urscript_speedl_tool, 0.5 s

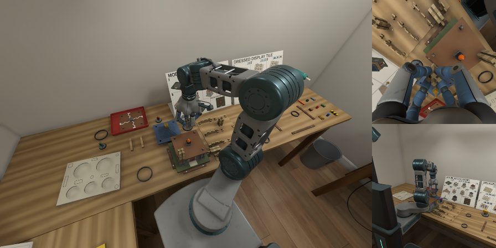R 12 540 473, 0 100 1, -94 0 -34, 20, tips 0 -20 156, 19 0 157, 0 20 157, -20 0 157. Base. Camera 706, 0 76 65, 100 0 0

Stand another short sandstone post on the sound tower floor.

speedl(in_tool([0.042, 0.149, 0.008, 0.00, 0.00, 0.00]), a=5)
rq_move(246)
set_thumb([0.000, 0.000, 0.000])
set_index([0.000, 0.000, 0.000])
set_middle([0.000, 0.000, 0.000])
set_ring([0.000, 0.000, 0.000])
set_base([0.000, 0.000, 0.000])
